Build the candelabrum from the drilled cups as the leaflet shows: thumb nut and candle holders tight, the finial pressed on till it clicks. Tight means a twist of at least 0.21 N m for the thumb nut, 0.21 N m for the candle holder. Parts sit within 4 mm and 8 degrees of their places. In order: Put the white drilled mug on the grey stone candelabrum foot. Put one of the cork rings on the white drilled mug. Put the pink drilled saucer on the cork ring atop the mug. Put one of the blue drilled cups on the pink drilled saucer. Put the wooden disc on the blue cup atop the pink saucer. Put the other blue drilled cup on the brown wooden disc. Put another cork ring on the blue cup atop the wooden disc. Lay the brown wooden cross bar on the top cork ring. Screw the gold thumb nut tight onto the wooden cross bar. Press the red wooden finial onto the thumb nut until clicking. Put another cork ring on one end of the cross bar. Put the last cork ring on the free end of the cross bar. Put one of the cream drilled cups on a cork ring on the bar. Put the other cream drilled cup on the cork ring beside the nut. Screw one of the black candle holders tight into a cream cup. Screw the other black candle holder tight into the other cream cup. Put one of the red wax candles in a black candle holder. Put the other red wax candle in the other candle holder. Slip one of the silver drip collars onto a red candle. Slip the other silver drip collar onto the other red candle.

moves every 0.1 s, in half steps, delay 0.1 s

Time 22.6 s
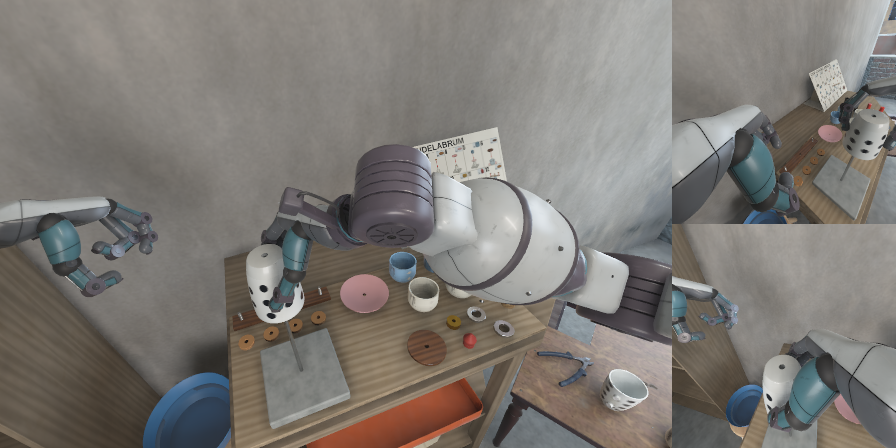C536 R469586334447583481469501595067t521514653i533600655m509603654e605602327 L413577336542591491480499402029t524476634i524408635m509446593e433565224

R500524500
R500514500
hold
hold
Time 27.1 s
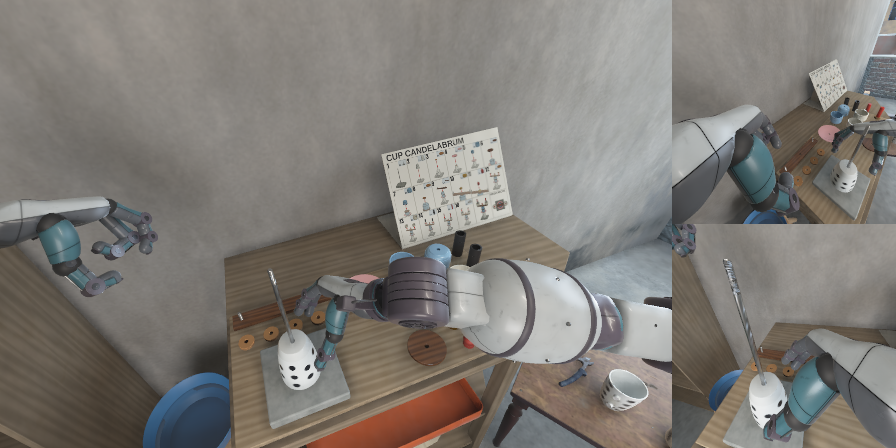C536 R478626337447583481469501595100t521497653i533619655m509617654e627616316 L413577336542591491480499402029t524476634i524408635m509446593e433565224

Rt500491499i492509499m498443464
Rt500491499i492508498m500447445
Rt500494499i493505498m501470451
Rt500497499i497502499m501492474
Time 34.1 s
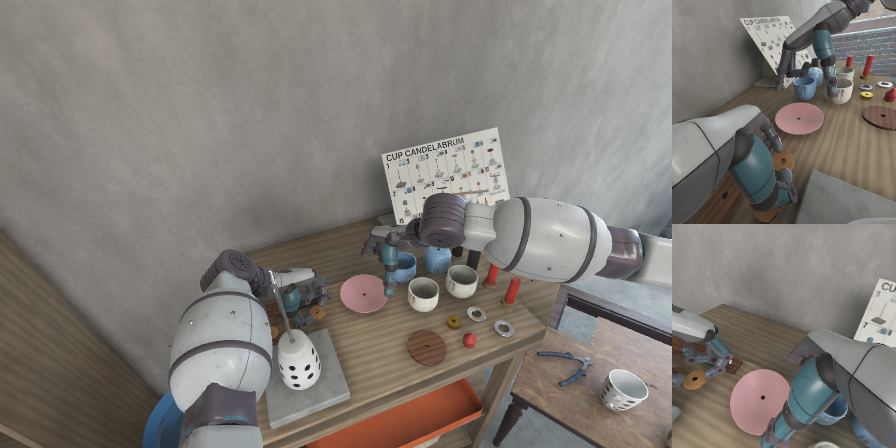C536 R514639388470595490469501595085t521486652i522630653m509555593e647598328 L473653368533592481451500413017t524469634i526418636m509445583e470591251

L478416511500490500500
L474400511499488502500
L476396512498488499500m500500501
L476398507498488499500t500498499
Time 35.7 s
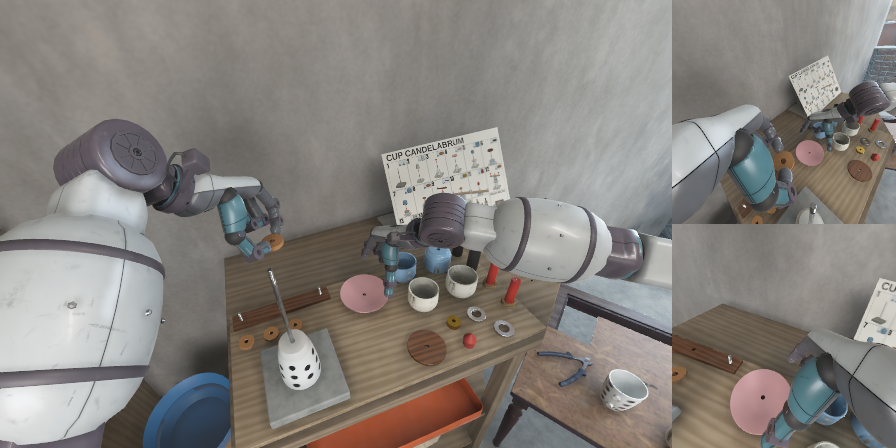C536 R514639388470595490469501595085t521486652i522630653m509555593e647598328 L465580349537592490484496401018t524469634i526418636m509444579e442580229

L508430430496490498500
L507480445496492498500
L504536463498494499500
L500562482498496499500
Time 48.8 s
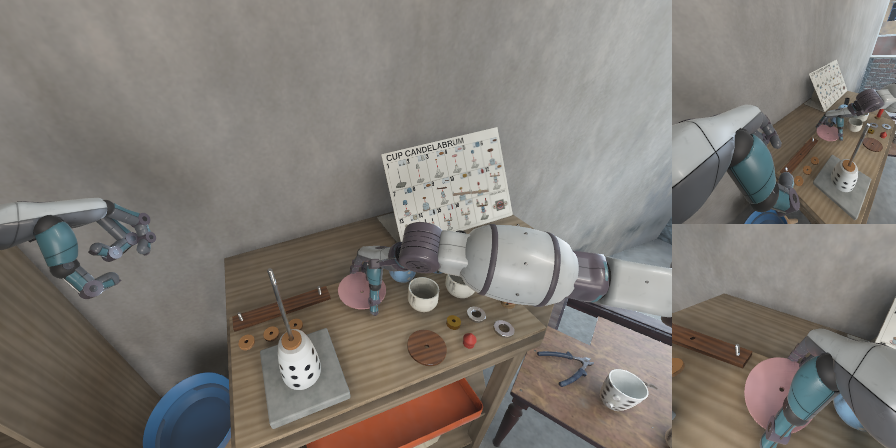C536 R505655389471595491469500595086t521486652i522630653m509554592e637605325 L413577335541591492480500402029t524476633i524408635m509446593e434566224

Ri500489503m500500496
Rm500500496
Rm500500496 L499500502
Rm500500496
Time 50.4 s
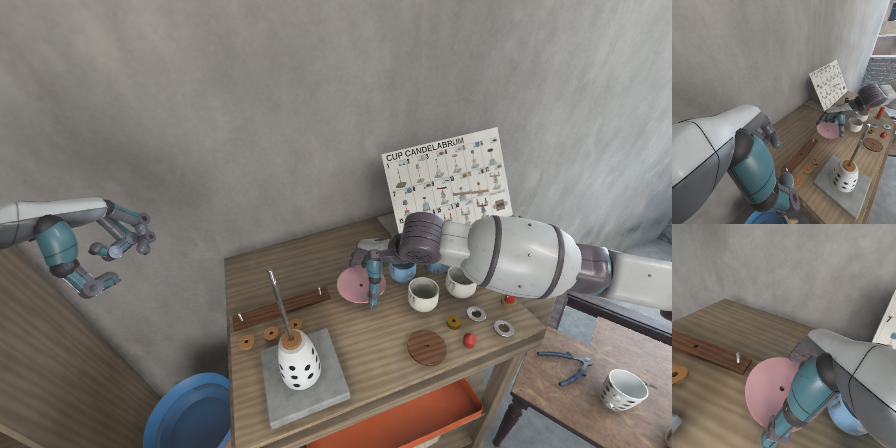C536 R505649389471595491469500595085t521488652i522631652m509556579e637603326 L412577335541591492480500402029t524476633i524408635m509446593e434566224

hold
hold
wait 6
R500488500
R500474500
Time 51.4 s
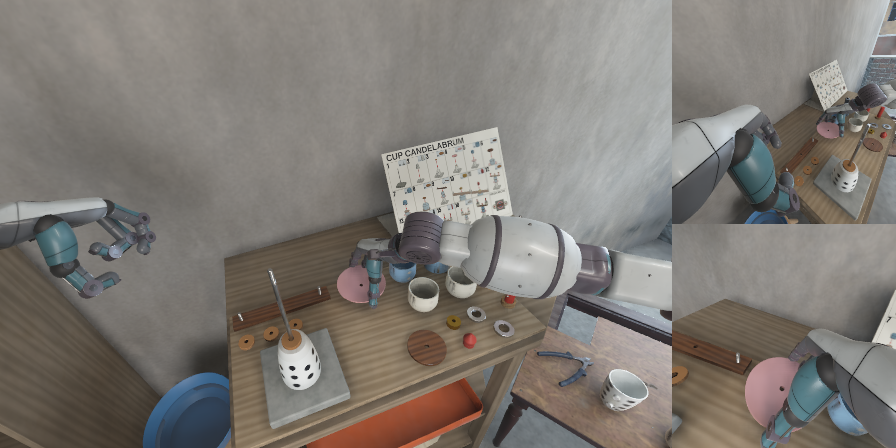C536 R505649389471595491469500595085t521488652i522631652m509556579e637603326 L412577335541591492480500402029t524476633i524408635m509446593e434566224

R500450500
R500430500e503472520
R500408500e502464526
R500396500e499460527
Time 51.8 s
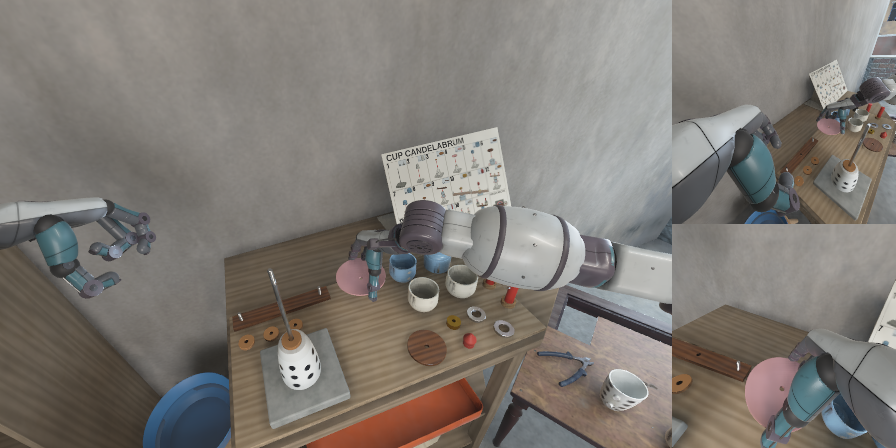C536 R505640389471595491470500595085t521488652i522631652m509556579e637600328 L412577335541591492480500402029t524476633i524408635m509446593e434566224

R500388500e495460527
R500386500e490458527
R497388494t499511503i500488504e487460525
R491390486e481460524
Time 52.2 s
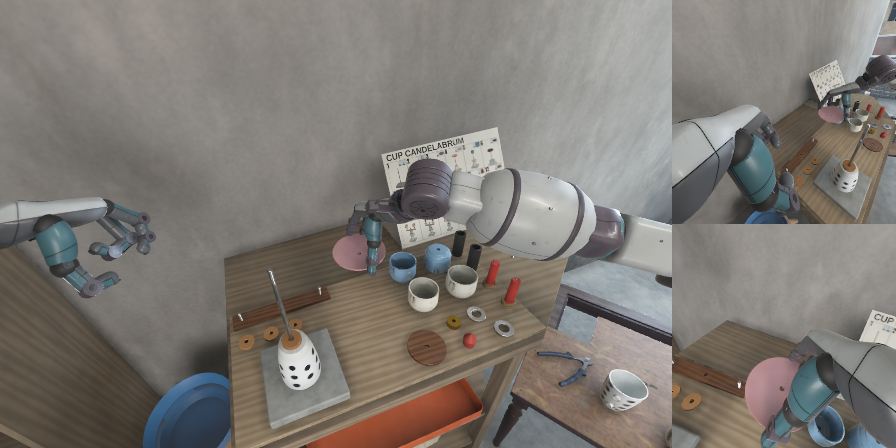C536 R505615388471595491470500595085t521488652i522631652m509556579e636590334 L412577335541591492480500402029t524476633i524408635m509446593e434566224

R482392474e472462523
R475400462e464466521
R466408448e456472519
R459416437e449476516
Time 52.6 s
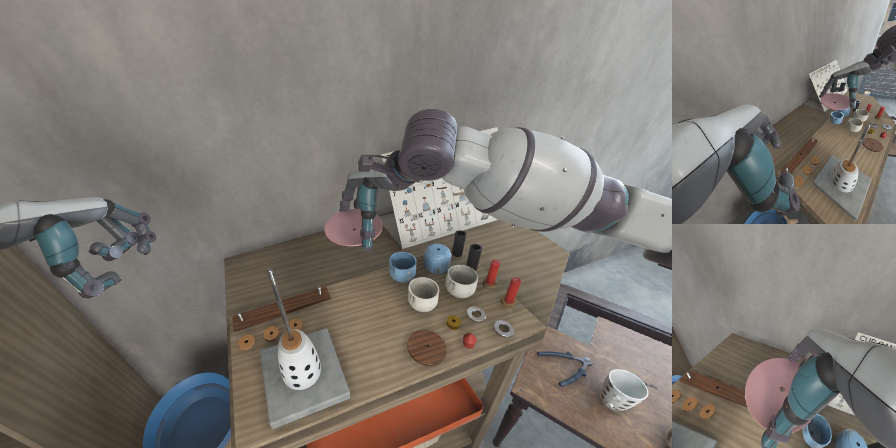C536 R501594382471595491469500595085t520487652i522630653m509556579e630584339 L413577335541591492480500402029t524476633i524408635m509446593e434566224

R453428427t501512503e440480511
R449436421e434482508
R448442418e431482506
R447444417e427480504
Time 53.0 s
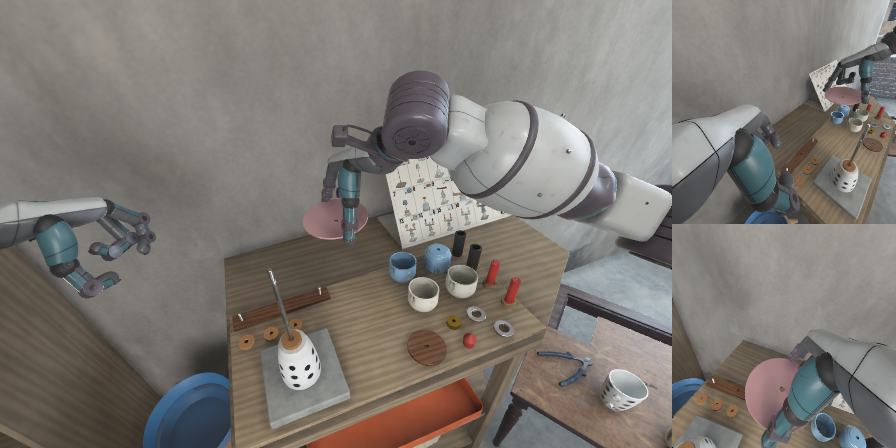C536 R493581370471595491469500595085t521487652i522630653m509556579e621581340 L412577335541591492480500402029t524476633i524408635m509446593e434566224

R446442419
R447442417
R448444418
R448446418
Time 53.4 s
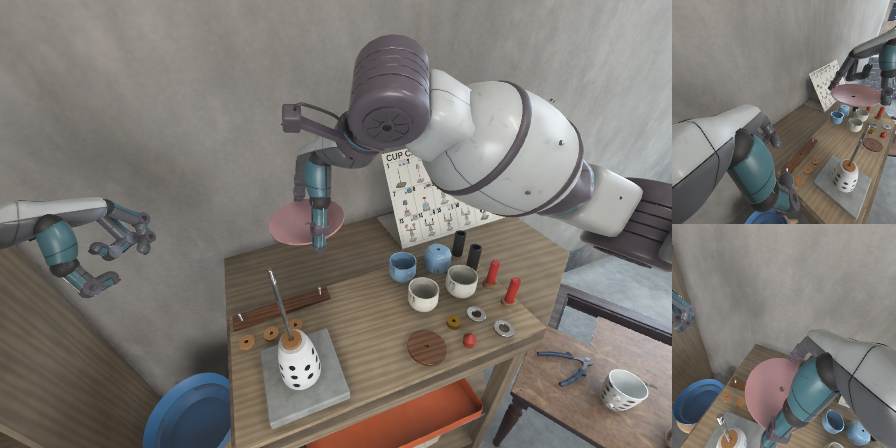C536 R480569351471595491469500595085t521488652i522630653m509556579e601576340 L412577335541591492480500402029t524476633i524408635m509446593e434566224

R448458418e423474491
R451480422e432484487
R468520449e466508487
R486552479e499530488
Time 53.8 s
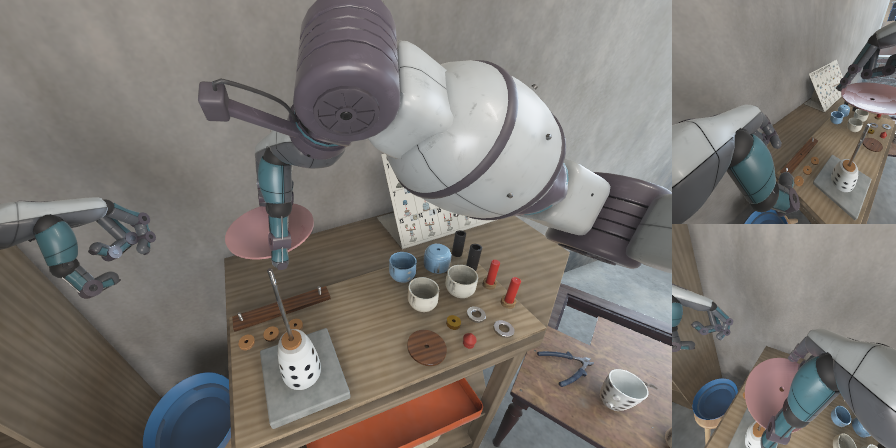C536 R471562337471595491469500595085t521488652i522630653m509556579e590573339 L412577335541591492480500402029t524476633i524408635m509446593e434566224

R498558499e515534492
R502538501e514524494
R502516501e508510498
hold
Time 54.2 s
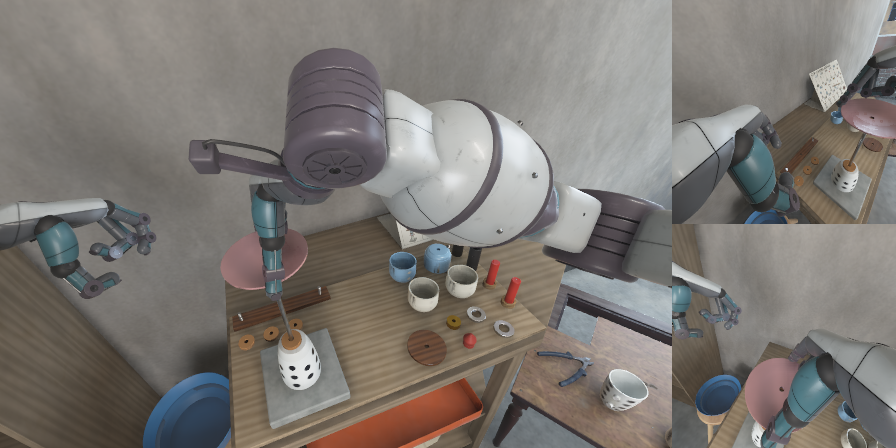C536 R469571334471595491469500595085t521487652i522630653m509556579e590578337 L413577336541591492480500402029t524476633i524408635m509446593e434566224

hold
hold
R499504502
R500508500
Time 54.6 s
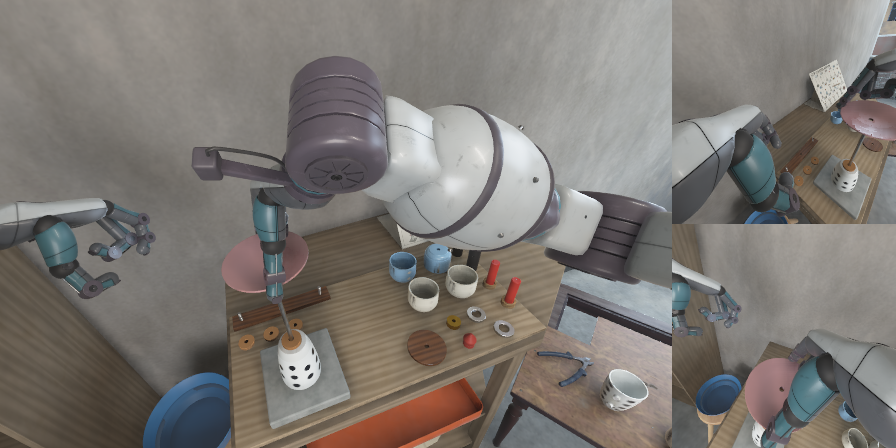C536 R469572334471595491469500595085t521487652i522630653m509556579e590578337 L412577335541591492480500402029t524476633i524408635m509446593e434566224

R500514500
R500514500
R500514500
R500508500
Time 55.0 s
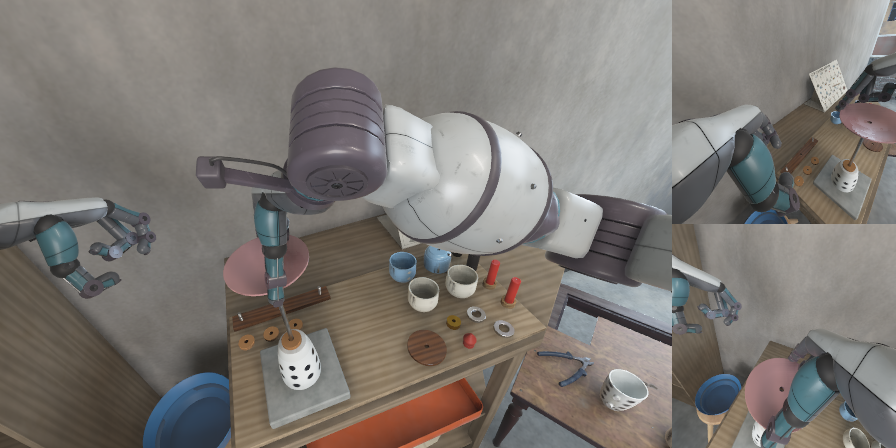C536 R469575334471595491469500595085t521487652i522630653m509556579e591580336 L412577335541591492480500402029t524476633i524408635m509446593e434566224

hold
Rt502511503i500487504
hold
hold
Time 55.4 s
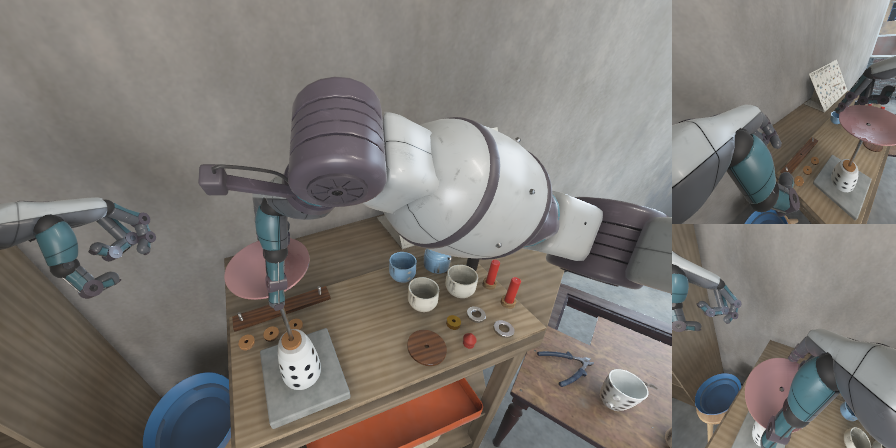C536 R469576334471595491469500595086t522486652i522629653m509556579e591580336 L412577335541591492480500402029t524476633i524408635m509446593e434566224

R501510498
R501524498t500514504i500490503
R501546498502500501500
R501562498e523530492
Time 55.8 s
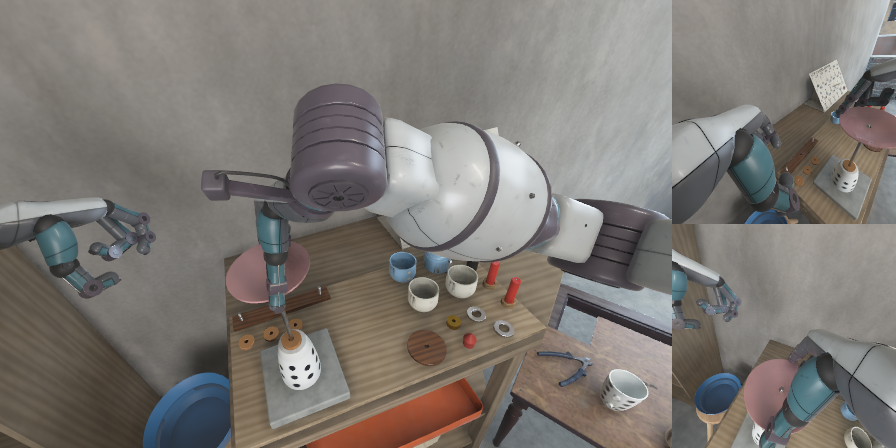C536 R469579334471595491469500595086t522485652i522628653m509556579e593583335 L412577335541591492480500402029t524476633i524408635m509446593e434566224

R501574498e526534489
R500578500e527536487
R500582500e526540485
R501584498e525540484
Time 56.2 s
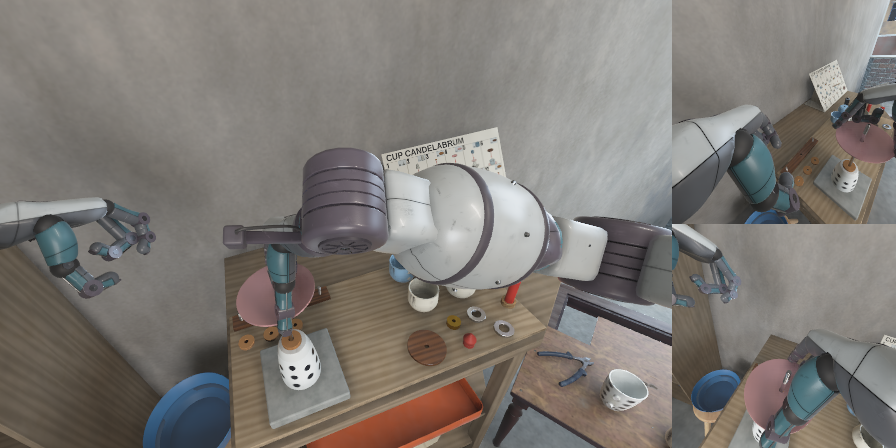C536 R469592334471595491469499595086t522486652i522628653m509556579e597588334 L412577335541591492480500402029t524476633i524408635m509446593e434566224

R501582498e525538484
R500578500e525534484
R502576501e522532484
R500568500e519528485
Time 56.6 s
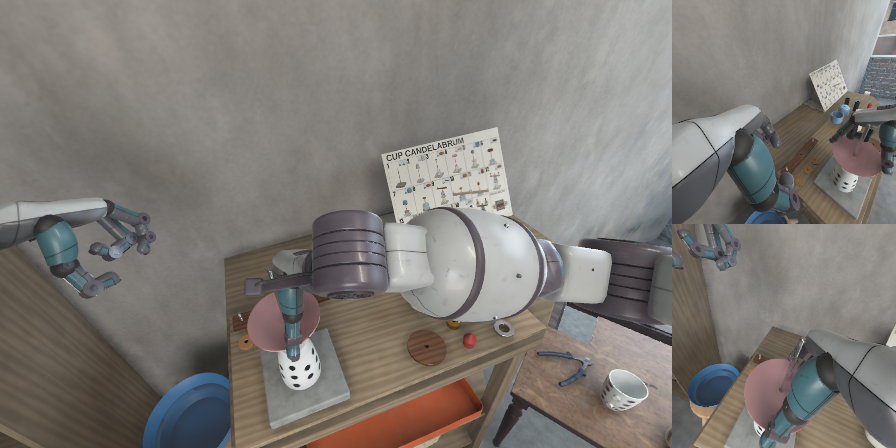C536 R469611334471595491469499595086t522486652i522629653m509556579e602597329 L412577335541591492480500402029t524476633i524408635m509446593e434566224

R501550498t499513503
R500528500
R500512500
hold
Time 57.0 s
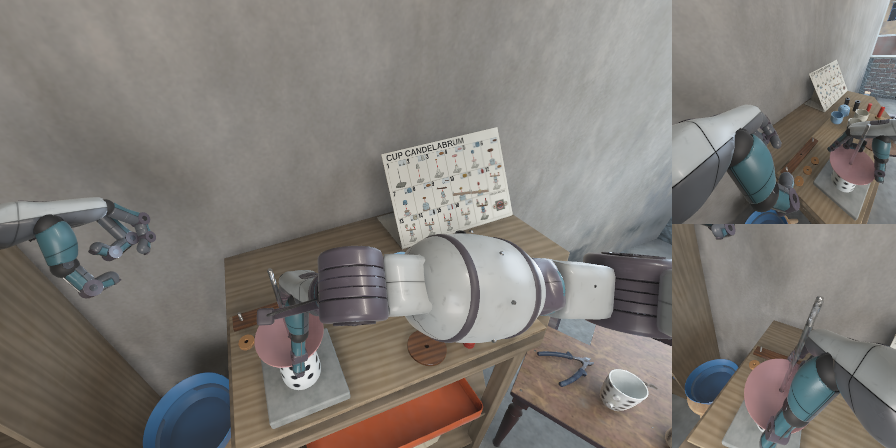C536 R469620334471595491469499595086t521486652i522629653m509556579e604600328 L412577335541591492480500402029t524476633i524408635m509446593e434566224

hold
hold
R500500500t500510503i500492503
Rt500503501i500497501
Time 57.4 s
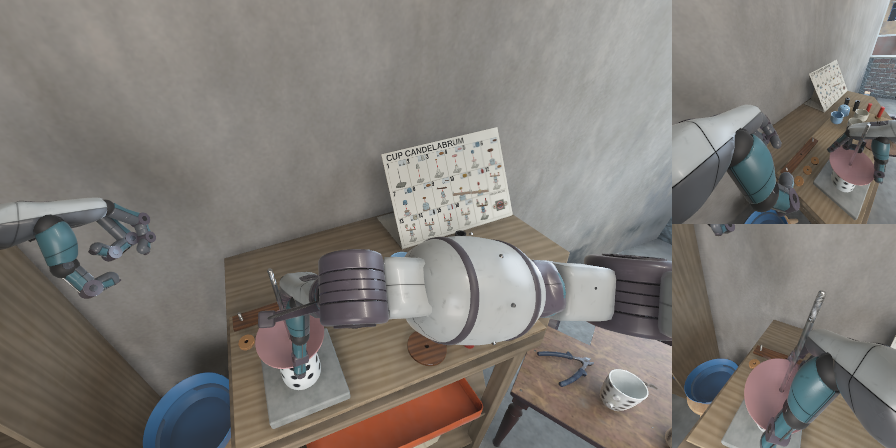C536 R469620334471595491469499595086t521486652i522629653m509556579e604600328 L412577335541591492480500402029t524476633i524408635m509446593e434566224

Rt501500500i500501500
R503500499t501500500
R510500503i500501500
R518498505t500499500
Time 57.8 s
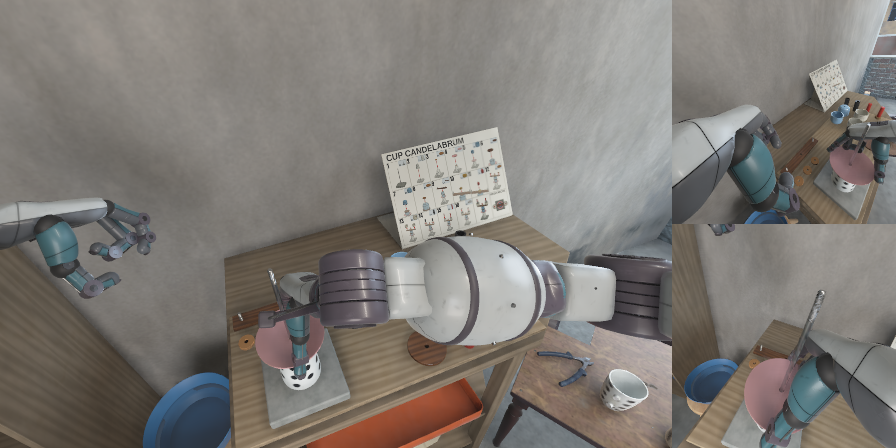C536 R470620334471595491469499595088t522485651i522630652m509556579e605600328 L412577335541591492480500402029t524476633i524408635m509446593e434566224

R528492508t499498499
R533482511
R531460510
R523444508t500501500m500499506e512474520
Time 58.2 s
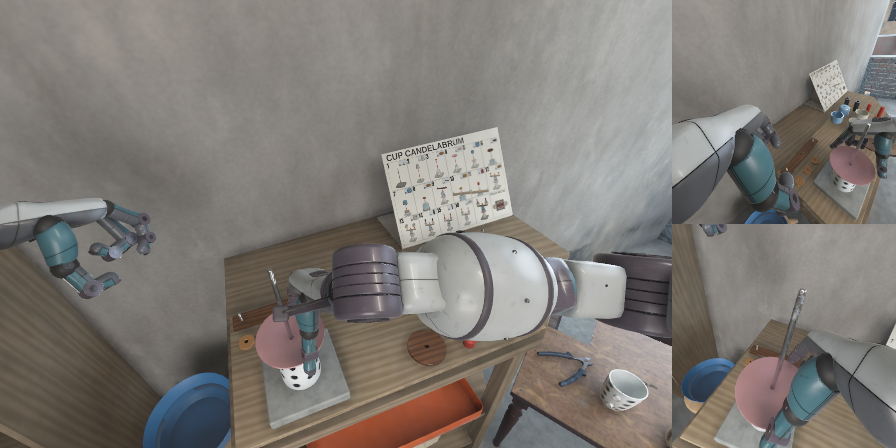C536 R475618336471595492469499595089t521483650i522628653m509556579e610599329 L413577335541591492480500402029t524476633i524408635m509446593e434566224

R515448506t500502501m500498509e504472518
R510466503t500503501m500498509
R504484500m500500507
Rm500500505
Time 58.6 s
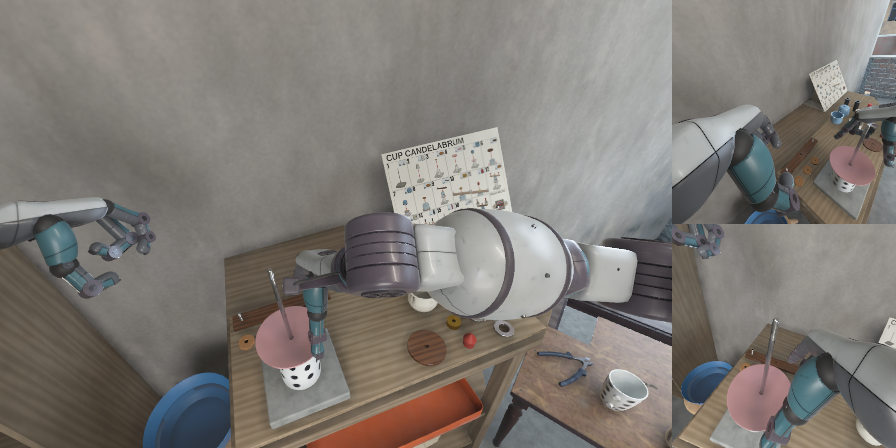C536 R478609337471595492469499595086t521485651i522628653m509554587e611596331 L412577335541591492480500402029t524476633i524408635m509446593e434566224

hold
Rm500500502
hold
Rm500500501
Ri503502500m499501511
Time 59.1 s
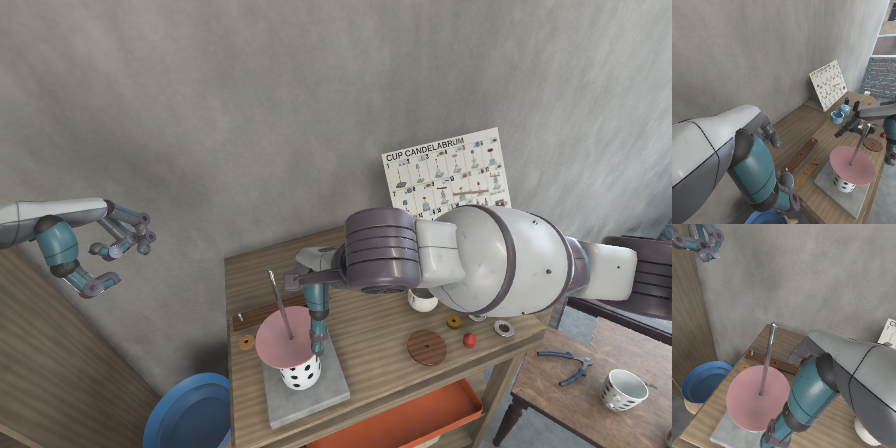C536 R478608337471595491469499595085t521486651i522628653m509554592e610595332 L412577335541591492480500402029t524476633i524408635m509446593e434566224

Ri507502500m498515539
Ri508501501m499541556
Ri508500500m501565547
Ri506500500m502560524
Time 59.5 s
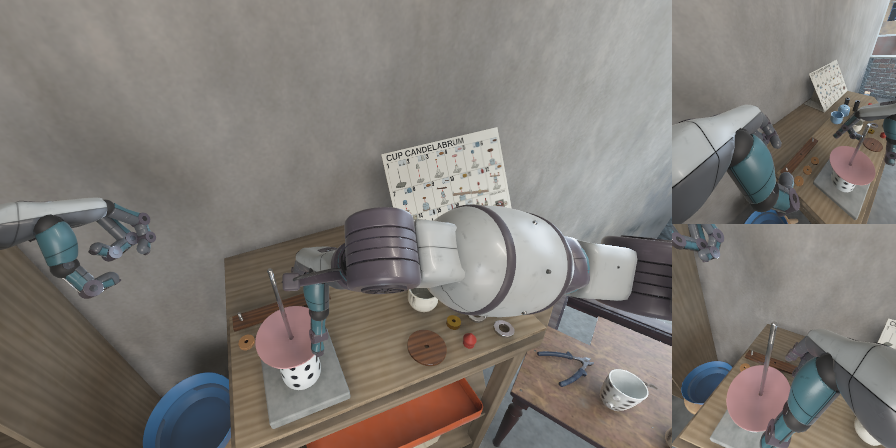C536 R478608337471595491469499595098t521486651i529630653m507578642e610595332 L412577335541591492480500402029t524476633i524408635m509446593e434566224

Rm502537506
Rm501517500
hold
hold
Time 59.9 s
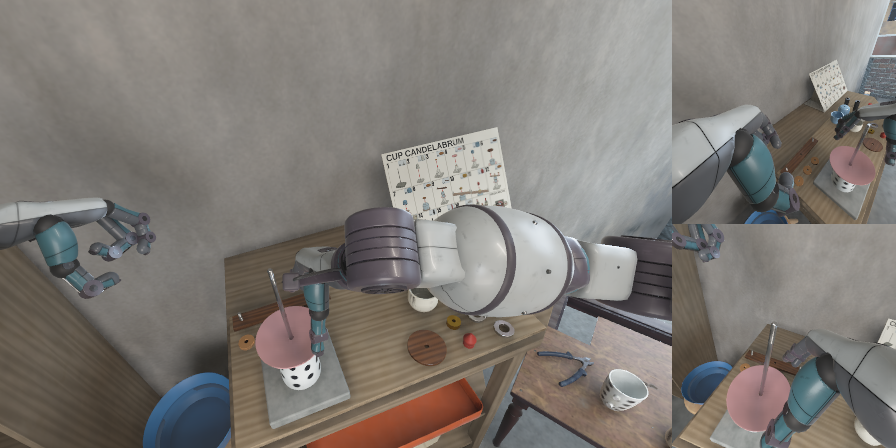C536 R478608337471595491469499595119t521486651i534625655m509628655e610595332 L412577335541591492480500402029t524476633i524408635m509446593e434566224

R510504512500498500500t500509502i500501500m500498500
R522510527500496500500t500513502i500497500m500494500
R543518550499492502500t500515502i500494500m500491500
R559522568499488502500t500512501i500491500m500490500
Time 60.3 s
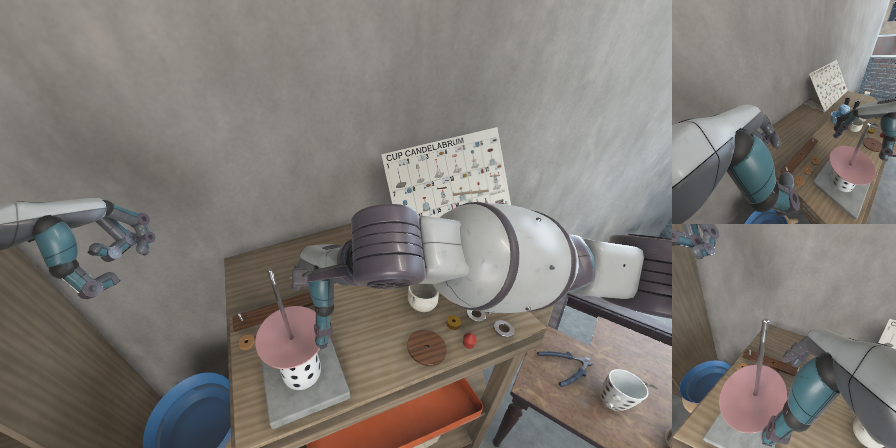C536 R482610341471595491466499594105t522497653i533622655m509624655e617595332 L412577335541591492480500402029t524476633i524408635m509446593e434566224

R569526580496486503500t500504500i500491499m500489500e601484511
R570528585498486504500t500503500i500492500m500495500e600480508
R570528585498486504500t500502500i500498500m500495500e597478504
R571530583499486502500t499500500i500501500m500499500
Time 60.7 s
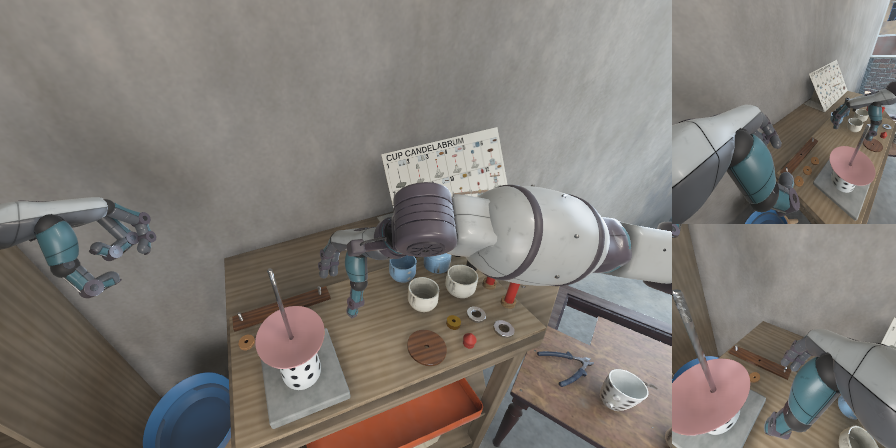C536 R495615356471595487458500591090t522503654i533612655m509615655e632593334 L413577335541591492480500402029t524476633i524408635m509446593e434566224

R571528583499486502500t500503500i500500499m500498500
R571530583498486504500t500500499i500501500
R571528583498486504500t500499500i500501500
R570528585498486504500t500502500i500498500m500497500
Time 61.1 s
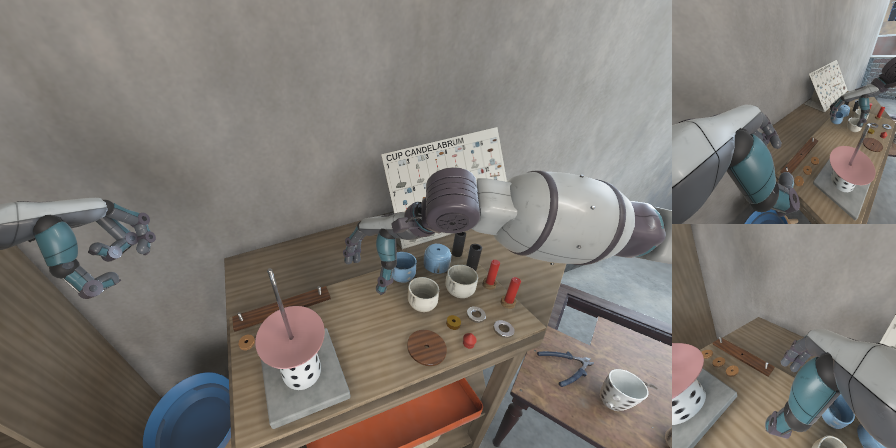C536 R511621374471594482448500585089t521504653i534614655m509613655e652588333 L412577335541591492480500402029t524476633i524408635m509446593e434566224

R570528585499486502500t500501500i500499500m500499500e553472499
R571530583497486501500t500501500i500501500
R569528582499486502500i500499500m500499500
R569528582498486504500
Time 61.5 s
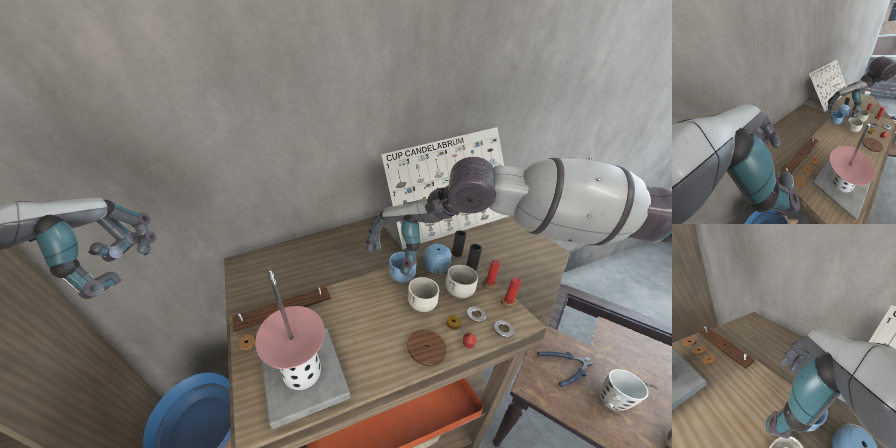C536 R524626389472594479440501580087t521505653i533613655m509612655e659584333 L412577335541591492480500402029t524476633i524408635m509446593e434566224

R569528582498488504500m500499500
R563526577499488502500
R549522558499490502500
R534514538500494500500
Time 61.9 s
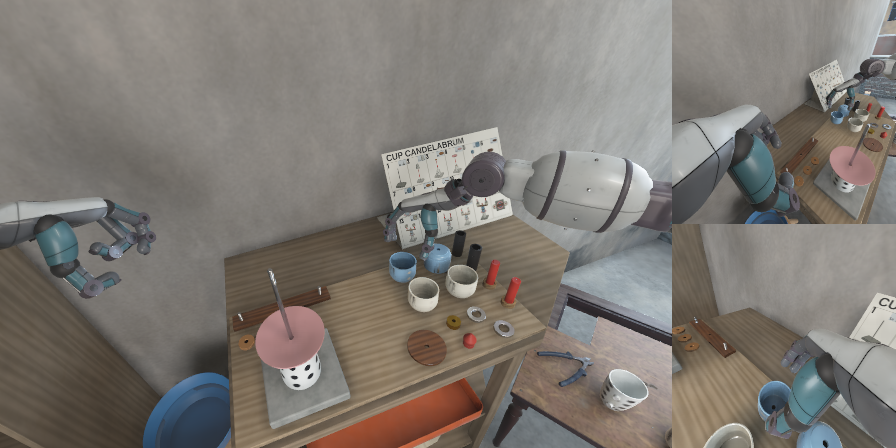C536 R538632405472593475432500574086t521505653i533611655m509611655e663582332 L413577335541591492480500402029t524476633i524408635m509446593e434566224

R516506517
hold
R500500500500500500500
hold
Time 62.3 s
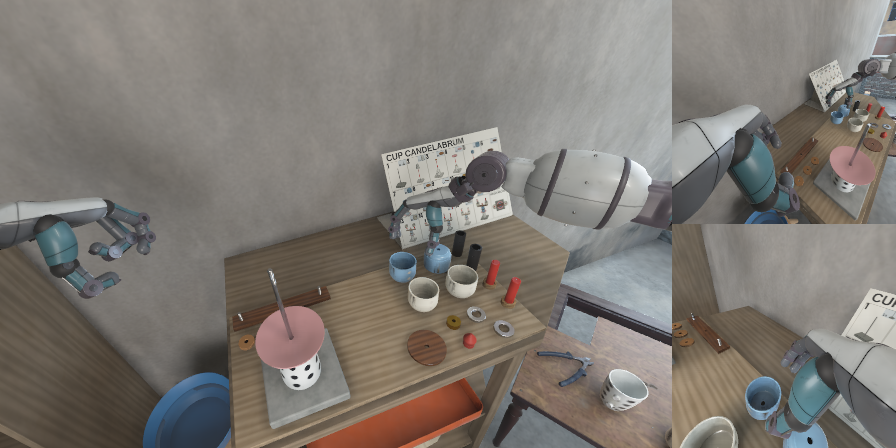C536 R540632408472593475432500573086t521505653i533611655m509611655e663582332 L412577335541591492480500402029t524476633i524408635m509446593e434566224

hold
R492512494
R483524484
R476540476
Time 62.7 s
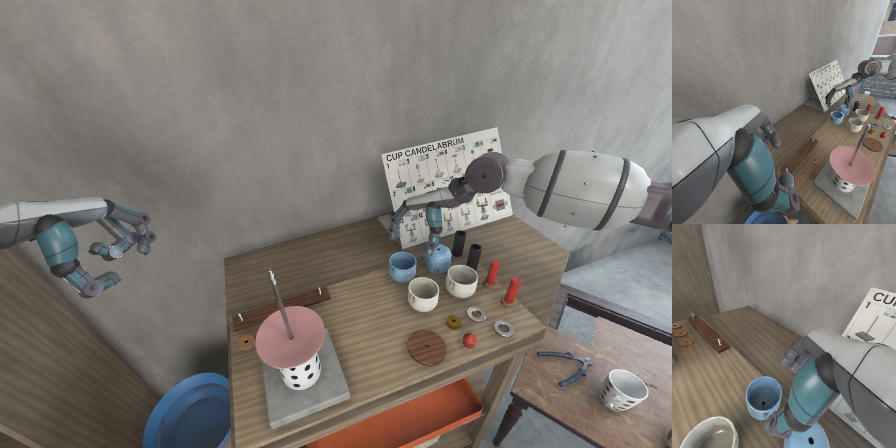C536 R539635406472593474432500573086t521505653i533611655m509611655e662583332 L413577335541591492480500402029t524476633i524408635m509446593e434566224

R476546476
R479550480e488516496
R483548484
R490538490
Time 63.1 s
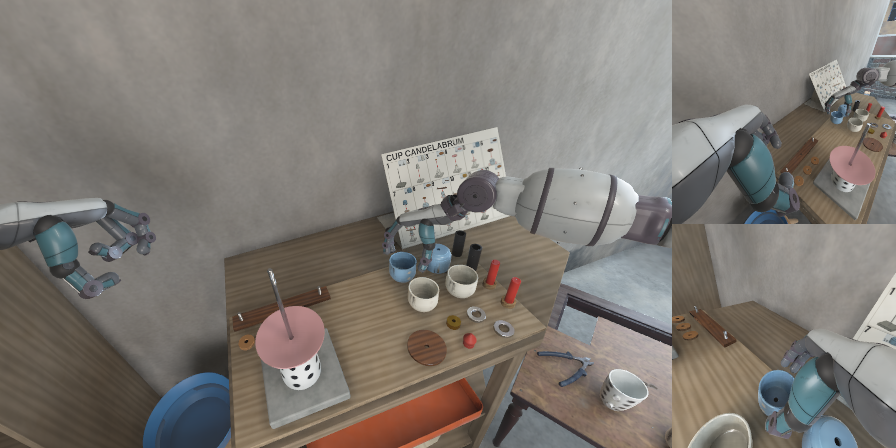C536 R535643403472593474432500573086t521505653i533611655m509611655e660586331 L412577335541591492480500402029t524476633i524408635m509446593e434566224

R493526492
hold
R498502499
hold
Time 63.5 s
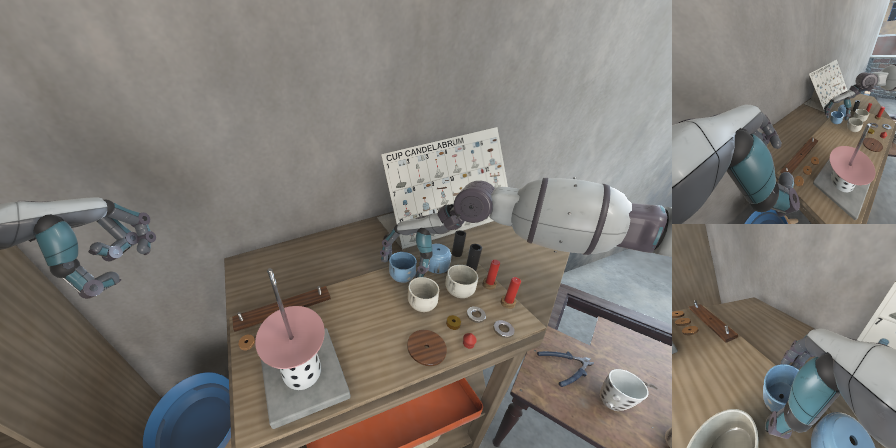C536 R534648401472593474432500573086t521505653i533611655m509611655e659588330 L412577335541591492480500402029t524476633i524408635m509446593e434566224

hold
Rt500503500i500497500m500497500
Rt500504500i500495500m500495500
Rt500504500m500495500
Rt500504500i500495500m500495500
Rt500504500i500495500m500495500
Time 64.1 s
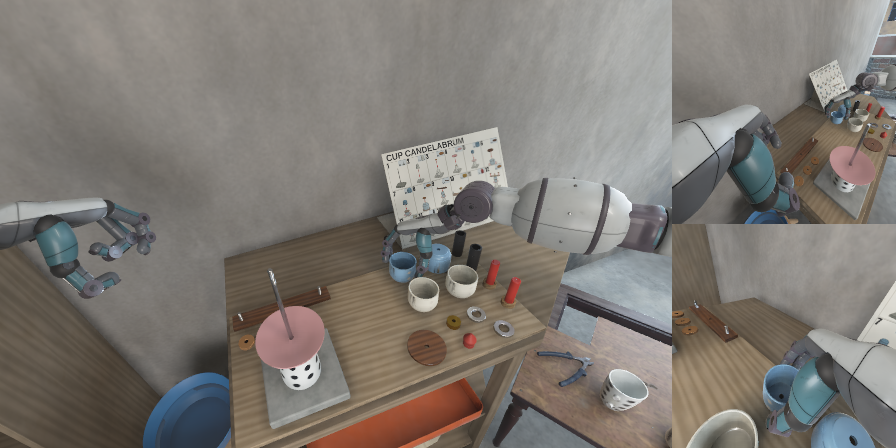C536 R534648401472593474432500573078t521508653i533607655m509607655e659588330 L412577335541591492480500402029t524476633i524408635m509446593e434566224

Rt500504500i500495500m500495500
Rt500504500i500495500m500495500
Rt500504500i500495500m500499500
Rt500504500i500495500m500501500
